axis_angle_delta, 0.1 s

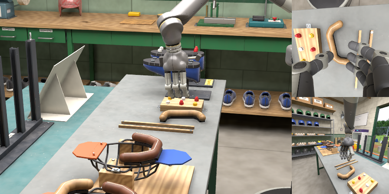R 549 -311 140, -21 3 -98, 83 53 -17, 32, tips 0 -29 174, 30 27 177, 0 27 177, -30 27 177. Base. Camera 1918 972 746, -64 -70 -32, -74 68 0

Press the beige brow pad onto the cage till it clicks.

position: -3.2 -2.2 -1.7; rotation: -0.47 -0.08 0.88 10.3; gripper: 4.0; thumb: 0.0 -0.4 0.1; index: 0.0 0.4 0.1; middle: 0.0 0.3 0.1; ring: 0.0 0.4 0.1
base: 0.0 0.0 0.0
